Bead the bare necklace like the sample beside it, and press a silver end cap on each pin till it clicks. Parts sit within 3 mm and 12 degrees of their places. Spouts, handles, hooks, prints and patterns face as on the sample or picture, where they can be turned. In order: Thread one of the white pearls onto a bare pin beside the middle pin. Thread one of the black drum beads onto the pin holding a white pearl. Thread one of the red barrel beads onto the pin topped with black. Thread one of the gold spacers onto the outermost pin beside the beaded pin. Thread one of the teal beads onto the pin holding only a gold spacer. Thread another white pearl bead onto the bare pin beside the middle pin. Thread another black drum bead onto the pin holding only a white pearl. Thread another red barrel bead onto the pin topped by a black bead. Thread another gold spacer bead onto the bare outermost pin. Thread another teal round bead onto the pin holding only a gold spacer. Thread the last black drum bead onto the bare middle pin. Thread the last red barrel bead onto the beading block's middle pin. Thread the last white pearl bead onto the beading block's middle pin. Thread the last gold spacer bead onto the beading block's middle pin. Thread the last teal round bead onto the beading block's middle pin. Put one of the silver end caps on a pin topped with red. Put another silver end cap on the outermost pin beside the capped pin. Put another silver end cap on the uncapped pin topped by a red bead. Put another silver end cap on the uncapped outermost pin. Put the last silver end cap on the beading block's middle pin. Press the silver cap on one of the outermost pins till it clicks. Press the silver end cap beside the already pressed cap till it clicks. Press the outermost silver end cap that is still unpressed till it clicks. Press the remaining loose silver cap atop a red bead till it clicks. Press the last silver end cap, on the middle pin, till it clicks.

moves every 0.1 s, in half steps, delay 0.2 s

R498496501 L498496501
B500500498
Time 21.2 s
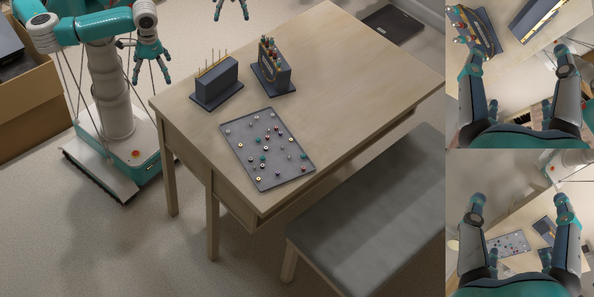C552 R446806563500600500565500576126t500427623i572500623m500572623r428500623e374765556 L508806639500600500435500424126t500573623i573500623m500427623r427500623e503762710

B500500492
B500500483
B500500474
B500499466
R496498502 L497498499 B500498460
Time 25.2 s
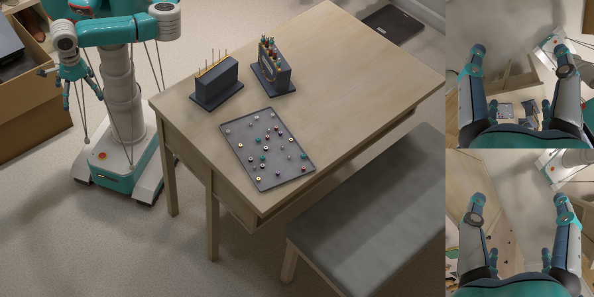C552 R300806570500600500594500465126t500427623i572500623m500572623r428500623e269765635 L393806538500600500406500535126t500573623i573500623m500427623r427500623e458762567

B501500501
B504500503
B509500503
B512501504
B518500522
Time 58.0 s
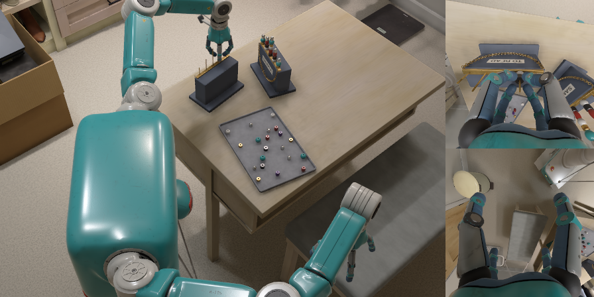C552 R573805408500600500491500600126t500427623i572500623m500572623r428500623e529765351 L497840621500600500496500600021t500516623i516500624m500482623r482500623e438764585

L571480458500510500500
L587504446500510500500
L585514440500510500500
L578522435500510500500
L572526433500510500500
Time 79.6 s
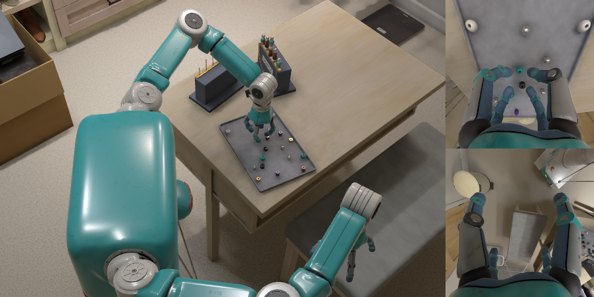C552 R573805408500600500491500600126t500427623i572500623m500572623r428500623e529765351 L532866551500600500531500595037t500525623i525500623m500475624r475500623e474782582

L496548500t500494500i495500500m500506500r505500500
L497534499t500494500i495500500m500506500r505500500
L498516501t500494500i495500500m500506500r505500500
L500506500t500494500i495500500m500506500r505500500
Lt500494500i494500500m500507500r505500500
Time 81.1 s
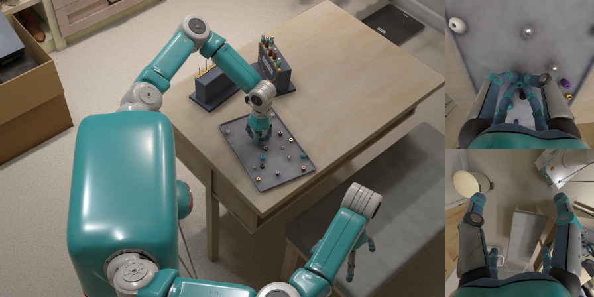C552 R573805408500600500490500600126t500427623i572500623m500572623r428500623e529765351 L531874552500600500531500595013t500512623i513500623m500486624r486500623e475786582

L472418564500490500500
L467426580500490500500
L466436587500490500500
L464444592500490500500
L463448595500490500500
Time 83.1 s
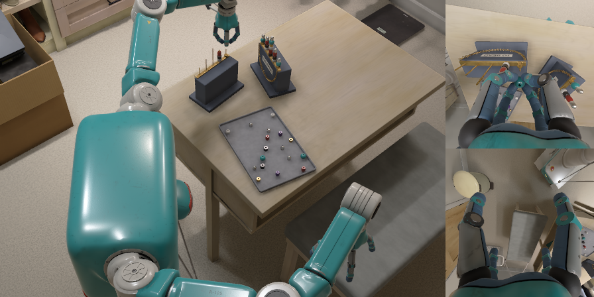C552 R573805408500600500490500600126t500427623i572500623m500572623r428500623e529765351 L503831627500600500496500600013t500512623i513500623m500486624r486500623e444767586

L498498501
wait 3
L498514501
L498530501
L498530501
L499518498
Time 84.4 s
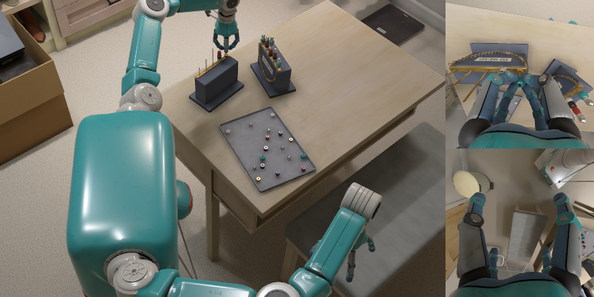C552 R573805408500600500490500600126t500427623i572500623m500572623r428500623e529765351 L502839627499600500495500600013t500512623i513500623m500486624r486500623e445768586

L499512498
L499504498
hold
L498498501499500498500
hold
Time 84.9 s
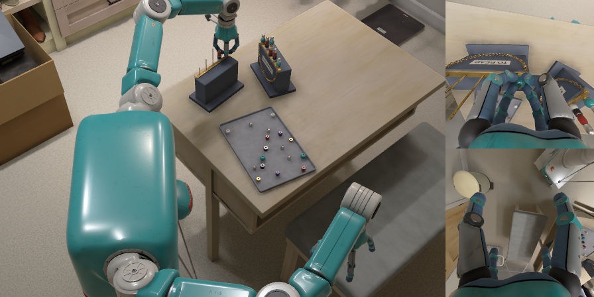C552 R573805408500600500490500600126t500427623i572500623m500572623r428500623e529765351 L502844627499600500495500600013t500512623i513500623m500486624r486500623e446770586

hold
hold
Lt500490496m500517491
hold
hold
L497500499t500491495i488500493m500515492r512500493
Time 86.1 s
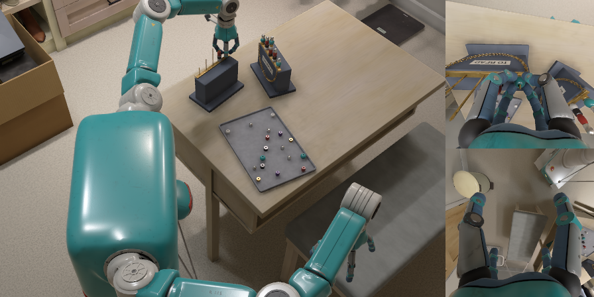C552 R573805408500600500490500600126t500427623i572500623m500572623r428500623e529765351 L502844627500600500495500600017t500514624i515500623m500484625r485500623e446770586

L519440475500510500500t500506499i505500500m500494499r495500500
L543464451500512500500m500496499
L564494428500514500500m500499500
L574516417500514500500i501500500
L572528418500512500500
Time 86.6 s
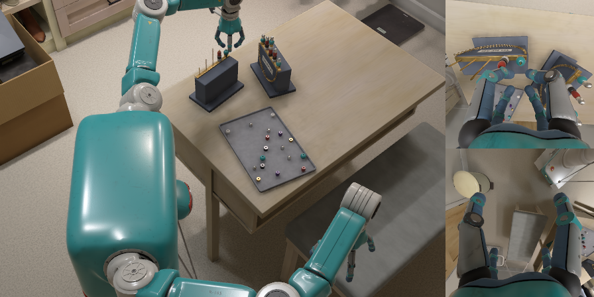C552 R573805408500600500491500600126t500427623i572500623m500572623r428500623e529765351 L507833622500600500501500600031t500522623i521500623m500478623r479500623e446767586

L569536421500512500500
L568542424500514500500
L566550425500514500500
L563556426500512500500
L560564430500512500500
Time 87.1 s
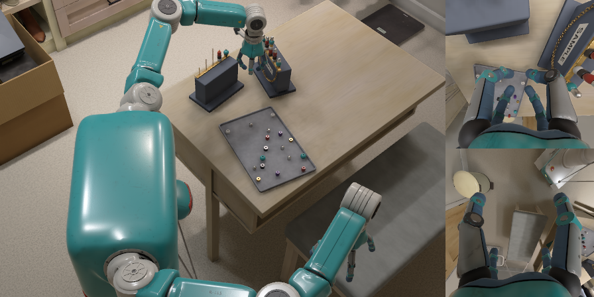C552 R573805408500600500490500600126t500427623i572500623m500572623r428500623e529765351 L529843598500600500515500599031t500522623i522500623m500478624r478500623e461775586

L555568439499514498500e559536484
L543568451499514498500
L530562464501512497500
L513546481502510499500
L504526494500508500500
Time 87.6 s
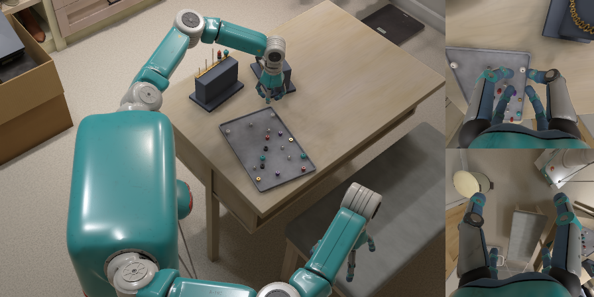C552 R574805408500600500490500600126t500427623i572500623m500572623r428500623e529765351 L543859583500600500526500597031t500522623i522500623m500478624r478500623e474783582

L501510497
hold
L498498501
hold
hold
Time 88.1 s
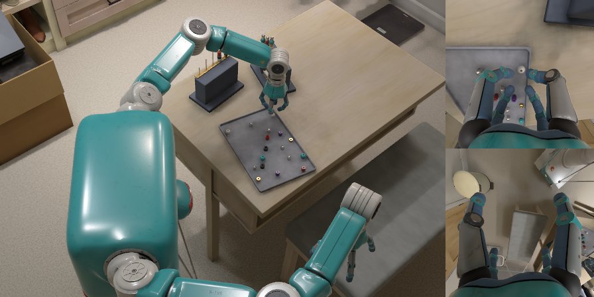C552 R573805408500600500491500600126t500427623i572500623m500572623r428500623e529765351 L545867580500600500532500595031t500522623i522500623m500478624r478500623e477788581

hold
L498520501t500498500i497500499m500504499r503500499
L499540503t500495498i492500497m500509497r508500497
L498540501t500499500i498500500m500503499r502500500
L497526499t500496498i495500498m500506497r505500498
L494518496t500501500i501500500m500500501r499500500
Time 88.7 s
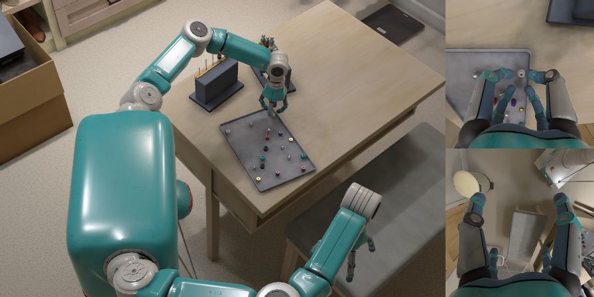C552 R573805408500600500490500600126t500427623i572500623m500572623r428500623e529765351 L545871581500600500532500595025t500520623i519500622m500481623r481500622e478790580

L494510496t500497499i495500498m500504498r504500498
L491506495t500494498i492500497m500508497r508500497
L489502494t500493497i491500496m500510495r510500496
L486498493t500503502i506500503m500493503r494500503
L484498494t500505503r491500504
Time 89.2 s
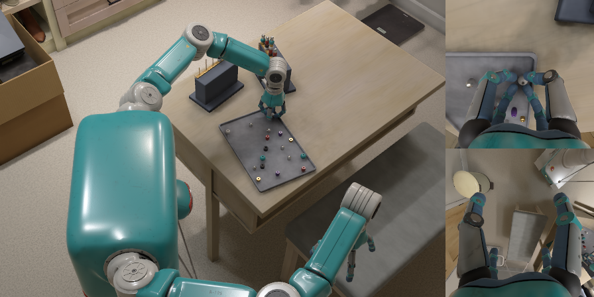C552 R573805408500600500490500600126t500427623i572500623m500572623r428500623e529765351 L544877580500600500532500595016t500516621i514500620m500487620r486500620e478792580

L489498496t500505503i509500504m500489504r490500504
Lt500502501i504500501m500495501r496500501
Lm500499500r499500500
Lr502500499
Lt500502499i502500500m500498500r499500499
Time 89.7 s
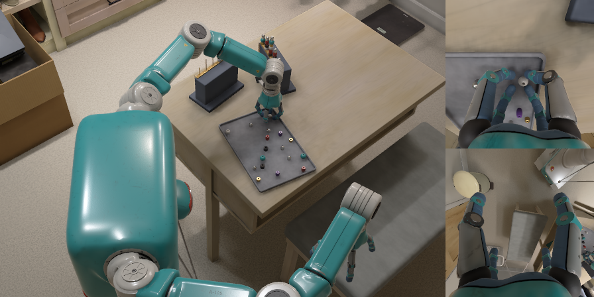C552 R573805408500600500490500600126t500427623i572500623m500572623r428500623e529765351 L541877579500600500532500595026t500520624i519500623m500481623r479500623e476792581

L497496499t500502500r499500500
hold
L497498499
L497498499
hold
L501496502
L504498505
L509498505
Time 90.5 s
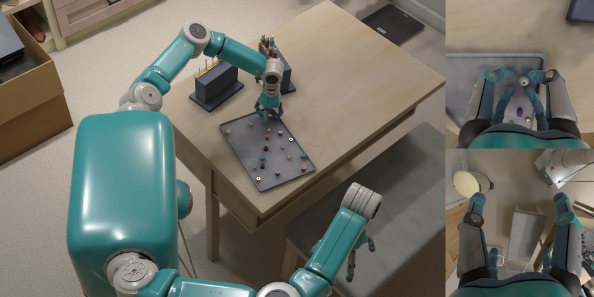C552 R573805408500600500490500600126t500427623i572500623m500572623r428500623e529765351 L541877579500600500532500595030t500522623i521500623m500479623r479500623e476791581

L506496504
L503496501
hold
hold
hold
Lt500494500i495500500m500504500r505500500
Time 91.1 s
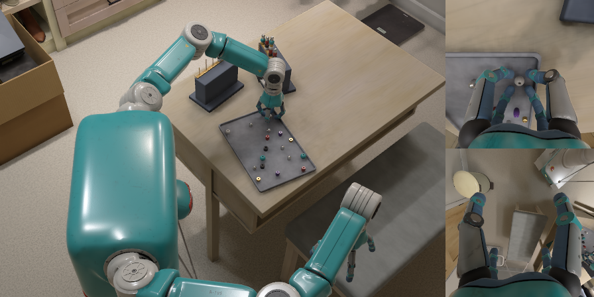C552 R573805408500600500490500600126t500427623i572500623m500572623r428500623e529765351 L543877580500600500532500595030t500522623i521500623m500479623r479500623e477792581

L497498499
Lt500494500i495500500m500504500r505500500
Lt500494500i495500500m500505500r505500500
L498498501t500494500i495500500r505500500
Lt500494500i495500500m500505500r506500500
Lt500497500i495500500m500501500r506500500
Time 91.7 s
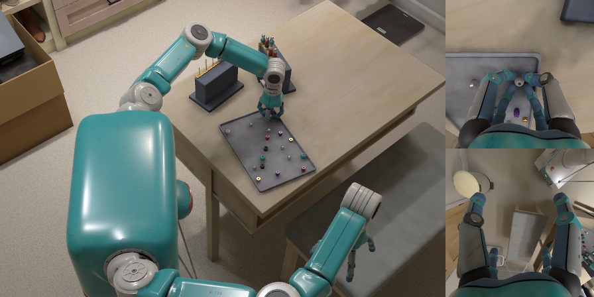C552 R573805408500600500490500600126t500427623i572500623m500572623r428500623e529765351 L543877580500600500532500595015t500513624i515500623m500484623r485500623e477792581

Lt500497499i498500499m500502499r503500499
Lt500494496i493500496m500508496r507500496
Lt500491495i488500493m500513494r512500493
Lt500490494i486500492m500515492r514500492
Lr513500493
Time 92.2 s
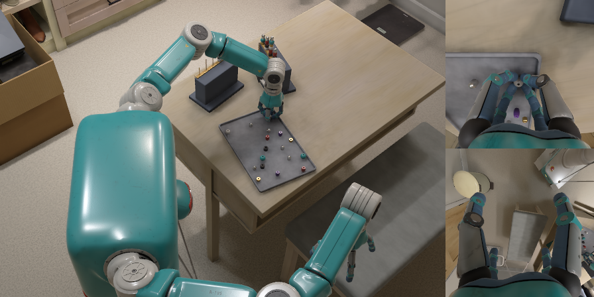C552 R573806408500600500490500600126t500427623i572500623m500572623r428500623e529765351 L543877580500600500532500595012t500510623i513500623m500485623r488500623e477792581

hold
L500496500m500514493
L497484499
L497466499
L494444501500496500500
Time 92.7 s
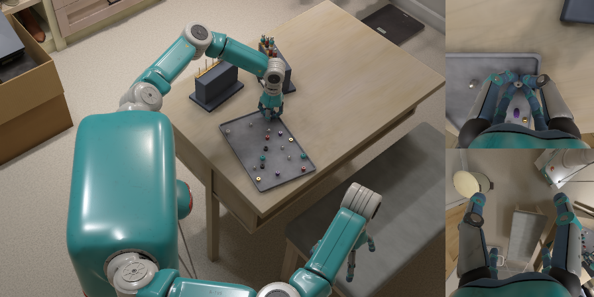C552 R573805408500600500490500600126t500427623i572500623m500572623r428500623e529765351 L543877580500600500532500595011t500509623i512500623m500485623r489500623e477792581

L487428500500492500500
L467418500500490500500
L446414503500490500500
L434416509500490500500
L426422512500490500500
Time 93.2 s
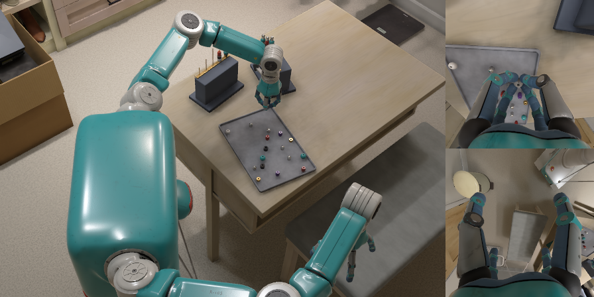C552 R574806408500600500490500600126t500427623i572500623m500572623r428500623e529765351 L538860580500600500526500597011t500509623i512500623m500485623r489500623e471784583

L420430518500490500500t500492496i487499493r513499493
L418436523498488501500i487499493r513499493
L417440530498488501500i487499493r513499493
L417442535500490500500i487499494m501514493r512499493
L418446541500490500500i487498494m501514493r513498493
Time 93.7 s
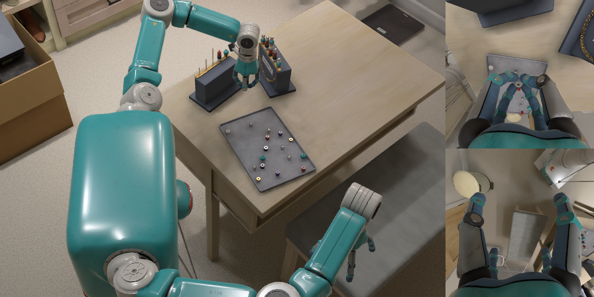C552 R573805408500600500490500600126t500427623i572500623m500572623r428500623e529765351 L518841584500600500516500599011t500510623i512500623m500485623r489500623e450769586

L420452546498490501500i487498493r512498493
L422458554499490503500i487498493r512498493e433474479
L424462560501490502500i487498493m501515493r512498493
L434472557500490500500i487498493m501514493r512498493
L444482555500490500500i487498493m501515493r512498494
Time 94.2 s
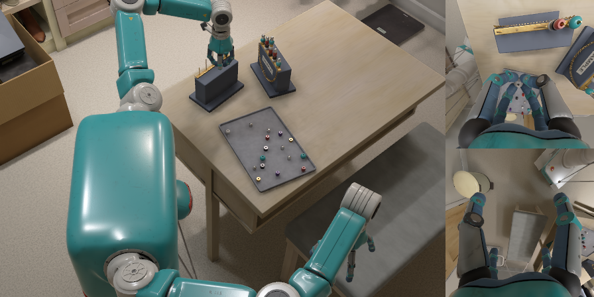C552 R573806408500600500490500600126t500427623i572500623m500572623r428500623e529765351 L496828597500600500506500600011t500510623i512500623m500485623r489500623e429758581

L460496543500490500500i487498492m501515492r512498493
L476504529500490500500i487498492m501515492r512498493
L490508516501492502500i487498493m501515492r512498493
L496506506501494502500i487498493m501514492r512498493
Li487498493m501514492r512498493
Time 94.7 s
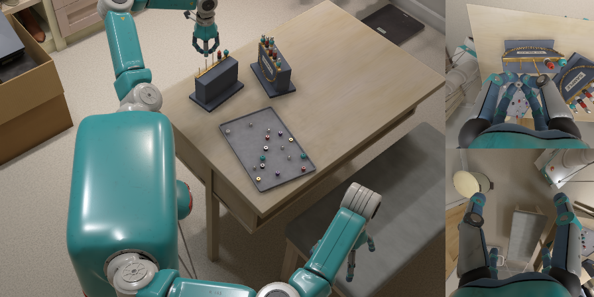C552 R573805408500600500490500600126t500427623i572500623m500572623r428500623e529765351 L485826608500600500497500600011t500510623i512500623m500485623r489500623e422755578

Lt500492496i487498493m501514492r512498493
Li487498493m501514493r512498493
Li487498493m501514493r512498494
Li487498493m501514493r512498494
Li487498493m501514493r512498494
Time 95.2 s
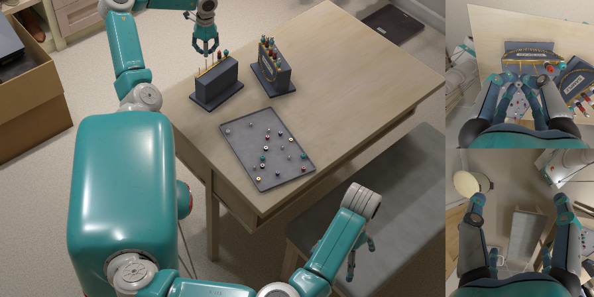C552 R573805408500600500490500600126t500427623i572500623m500572623r428500623e529765351 L485827608499600500495500600011t500510623i512500623m500485623r489500623e422755578

Li487498493m501514493r512498493
Li487498493m501514493r512498493
L498500501i487498493m501514493r512498493
L499514503i487497493m501514493r512497494
L498528505i487497493m501514493r512497494
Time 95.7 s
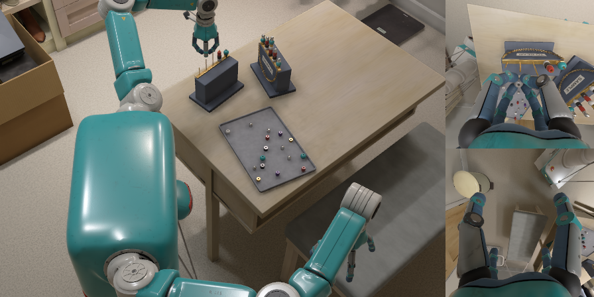C552 R573805408500600500491500600126t500427623i572500623m500572623r428500623e529765351 L485827608499600500495500600011t500510623i512500623m500485623r489500623e422755578

L497528504i487497493m501514493r512497494
L498520501i487497493m501514493r512497493
L497514499i487497493m501514493r512497493
L498512501i487497493m501514493r512497493
L500516500499500498500i487497493m501514493r512497494
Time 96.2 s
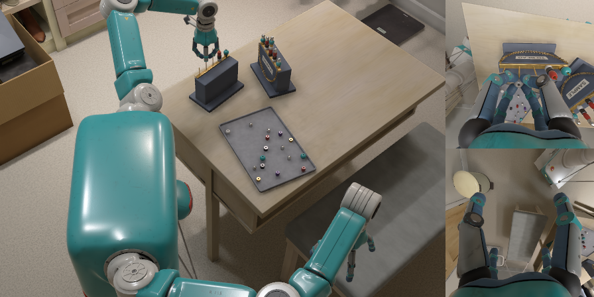C552 R573805408500600500490500600126t500427623i572500623m500572623r428500623e529765351 L485833609499600500496500600011t500510623i512500623m500485623r489500623e424756579

L499522498i487497493m501514493r512497494
L499530498t500493496i487497493m501514493r512497494
L499536498i487497493m501515493r512497494
L500536500i487497493m501515492r512497493
L500530500i487497493m501515492r512497493
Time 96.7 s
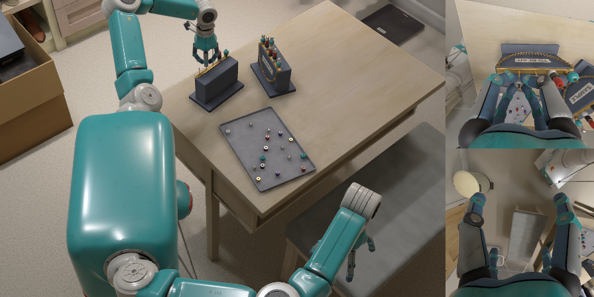C552 R573805408500600500490500600126t500427623i572500623m500572623r428500623e529765351 L485841609500600500496500600011t500510623i512500623m500485623r488500623e426757580

L497520499i487497493m501514493r512497494
L497510499i487497493m501514493r512497494
Li487497493m501514493r512497494
Li487497493m501514492r512497493
Li487497493m501514492r512497493
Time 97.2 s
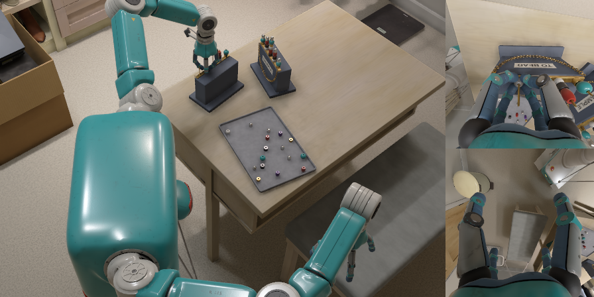C552 R573805408500600500490500600126t500427623i572500623m500572623r428500623e529765351 L485847609500600500496500600011t500510623i512500623m500486623r488500623e428758581

Li487497493m501514492r512497493
Lt500494497i490498495m501511495r509498495
L500498500t500498499i497499499m500504499r503499499
L500500500t500501500i501500500m500499500r499500500
Lt500502500i502500500m500498500r498500500
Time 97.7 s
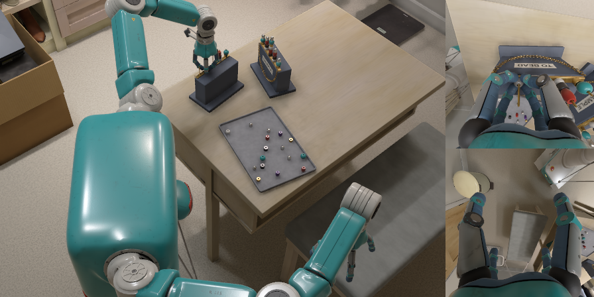C552 R573805408500600500490500600126t500427623i572500623m500572623r428500623e529765351 L485847609500600500496500600011t500510623i512500623m500485623r488500623e428758581

L497496499t500503500i503500500m500497500r497500500
L497482499t500504500i504500500m500496500r496500500
L498462501t500511500i509500500m500491500r491500500
L500442500i507500500m500494500
L500432496m500497500e476492491
L508438470500508500500
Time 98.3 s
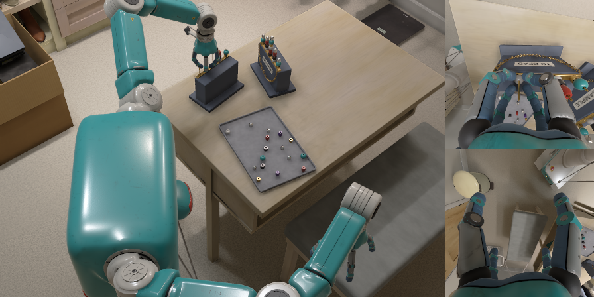C552 R573805408500600500490500600126t500427623i572500623m500572623r428500623e529765351 L485843609500600500496500600024t500517623i518500623m500480623r483500623e427757580

L518454439500518500500i501500500
L530480418501520502500
L539502409501520502500
L547516407500522500500
L551520410499522498500
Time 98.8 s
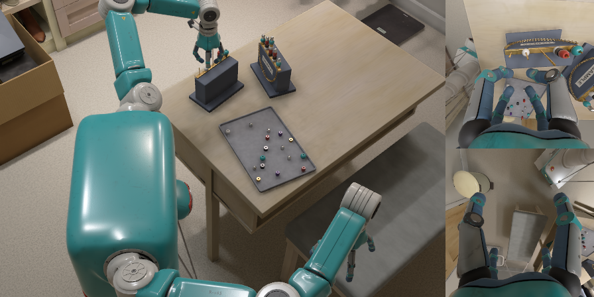C552 R573805408500600500490500600126t500427623i572500623m500572623r428500623e529765351 L490831595500600500507500600033t500523623i523500623m500477623r477500623e424756579

L552524414500520500500
L554526417500520500500
L558530420498520501500
L559532424500520500500
L563536426499520498500
